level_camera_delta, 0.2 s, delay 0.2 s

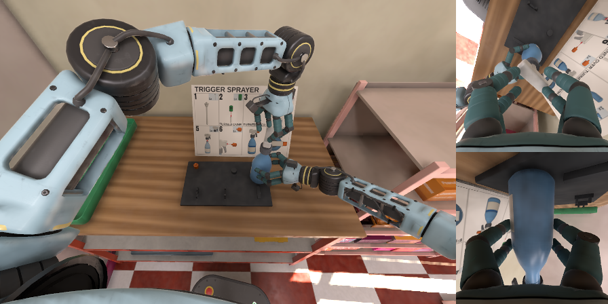R 131 534 377, -81 33 48, -51 0 -86, 56, tips 18 -36 131, 19 37 131, -19 36 131, -19 -37 131. L 123 358 381, 0 100 0, -48 0 87, 35, tips 19 26 131, 19 -26 131, -19 -26 131, -19 25 131. Head 12 50. Camera 627, 0 77 64, 100 0 0

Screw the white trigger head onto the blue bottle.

R500500500500500500485t500532492i501450478m501450476r501549478 L500500500500422500499t500500500i500500500m500500500r500500500
